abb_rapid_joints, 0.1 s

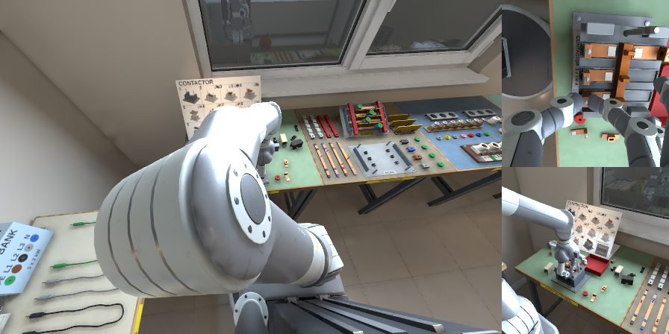R joints -102 30 -100 134 21 64 -42, 408 94 107, 6 1 -100, 100 6 6, 3, tips 0 -14 176, 30 94 176, 0 12 178, -30 97 176. Torso joints 645. Base. Head -3 56. Camera 11 153 702, 56 -3 -83, -6 -100 0
MoveAbsJ [-102.4,30.1,-100.0,134.2,20.8,63.6,-42.2], vmax, fine, tool0;
g_MoveTo 3.1;
Set_thumb [0.0,-14.5,175.5];
Set_index [30.3,94.3,175.9];
Set_middle [0.0,12.0,177.8];
Set_ring [-30.3,97.0,175.8];
Set_torso [645.0];
Set_base [0.0,0.0,0.0];
Set_head [-3.4,55.8];

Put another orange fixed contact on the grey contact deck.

MoveAbsJ [-102.8,30.1,-100.6,134.0,20.3,64.2,-42.2], vmax, fine, tool0;
g_MoveTo 5.9;
Set_thumb [0.0,-16.5,175.5];
Set_index [30.3,94.4,175.8];
Set_middle [0.0,14.0,177.8];
Set_ring [-30.3,96.6,176.0];
